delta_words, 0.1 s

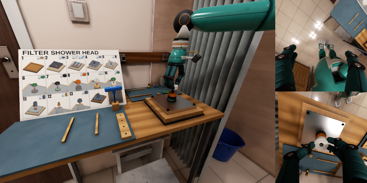R 162 136 419, -2 100 0, -78 -2 -63, 29, tips 0 -24 145, 12 23 146, -12 22 146. L -298 -134 -91, 5 100 6, 59 -7 81, 126, tips 0 75 145, 12 -74 147, -12 -74 147. Base. Head -52 22. Camera 255, 0 37 93, 100 0 0

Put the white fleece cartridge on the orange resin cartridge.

R down 6 close 15t500507498i500493498m500494499 L right 0 B500500500
